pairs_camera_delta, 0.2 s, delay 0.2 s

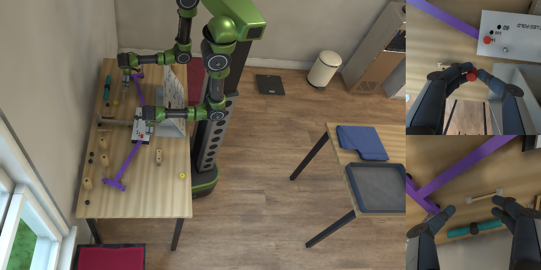R -486 -350 2047, -15 61 78, -9 77 -63, 62, tips 0 -40 146, 12 39 147, -12 39 147. L -305 -23 1814, -14 63 76, -1 -77 64, 8, tips 0 13 145, 12 -9 146, -12 -13 147. Base. Camera 2446, 15 -57 -81

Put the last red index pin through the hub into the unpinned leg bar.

R: position x=+0 y=+0 z=+0 grip=+1 thumb thumb_x=+0 thumb_y=+0 thumb_z=+0 index index_x=+0 index_y=+0 index_z=+0 middle middle_x=+0 middle_y=+0 middle_z=+0 | L: position x=-56 y=-104 z=+69 rotation rx=+0.1 ry=+0.1 rz=+0.0 grip=-8 thumb thumb_x=+0 thumb_y=-7 thumb_z=-3 index index_x=+0 index_y=+7 index_z=-3 middle middle_x=+0 middle_y=+8 middle_z=-3 | base forward=+0 left=+0 turn_left=+0.0
